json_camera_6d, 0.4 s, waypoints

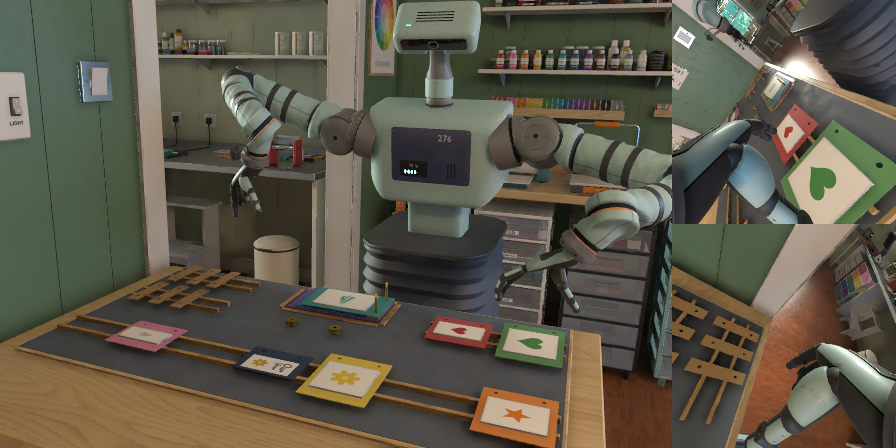R -209 -29 1394, 17 99 2, -64 9 76, 61, tips 13 -11 103, 13 89 103, 5 37 62. L 357 145 1060, -7 98 18, 92 13 -36, 81, tips 13 25 94, 18 -104 95, 3 -105 96. Base. Camera 1267, 2 -97 -24
{"right": {"position": [-0.209, -0.029, 1.394], "rotation": [-0.748, 0.143, -0.648, -0.642, 0.090, 0.762], "gripper": 0.061, "thumb": [0.013, -0.011, 0.103], "index": [0.013, 0.089, 0.103], "middle": [0.005, 0.037, 0.062]}, "left": {"position": [0.357, 0.145, 1.060], "rotation": [0.381, -0.136, 0.914, 0.922, 0.134, -0.365], "gripper": 0.081, "thumb": [0.013, 0.025, 0.094], "index": [0.018, -0.104, 0.095], "middle": [0.003, -0.105, 0.096]}, "base": [0.000, 0.000, 0.000]}

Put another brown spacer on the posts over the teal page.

{"right": {"position": [-0.227, -0.007, 1.395], "rotation": [-0.727, 0.146, -0.671, -0.664, 0.099, 0.741], "gripper": 0.061, "thumb": [0.013, -0.010, 0.103], "index": [0.013, 0.089, 0.103], "middle": [0.005, 0.037, 0.062]}, "left": {"position": [0.357, 0.145, 1.060], "rotation": [0.381, -0.136, 0.914, 0.921, 0.134, -0.364], "gripper": 0.081, "thumb": [0.013, 0.026, 0.094], "index": [0.018, -0.104, 0.095], "middle": [0.003, -0.105, 0.096]}, "base": [0.000, 0.000, 0.000]}
